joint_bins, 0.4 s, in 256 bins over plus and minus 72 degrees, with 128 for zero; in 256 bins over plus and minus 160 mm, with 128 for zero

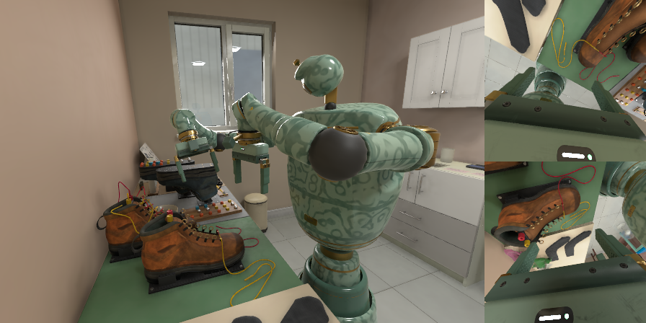R joints 84 51 -54 100 -116 123 106, 475 -212 1070, -10 44 -89, -98 9 16, 110. L joints 102 10 -74 103 145 -132 151, 393 -13 1072, 0 0 -100, 13 -99 0, 110. Torso joints 298. Base. Camera 710 511 1280, -47 -85 -22, -87 49 -3

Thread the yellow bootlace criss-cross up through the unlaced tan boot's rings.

125 129 129 130 128 125 129 162 125 129 125 130 122 132 125 162 126 128 128 128
